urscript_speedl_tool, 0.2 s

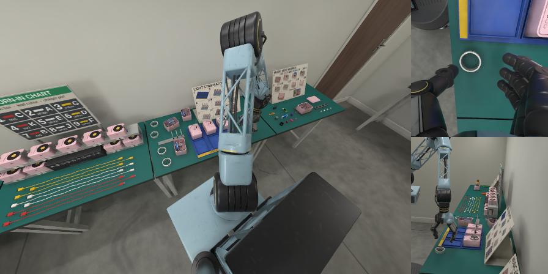R 316 796 687, -9 100 -3, -38 -1 93, 79, tips 0 -52 176, 30 50 178, 0 50 178, -30 50 178. Camera 1699, 0 80 60, 100 0 0

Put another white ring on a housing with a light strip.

speedl(in_tool([-0.053, -0.069, 0.092, 0.00, 0.02, 0.01]), a=5)
rq_move(122)
set_thumb([0.000, 0.000, 0.000])
set_index([0.000, 0.000, 0.000])
set_middle([0.000, 0.000, 0.000])
set_ring([0.000, 0.000, 0.000])
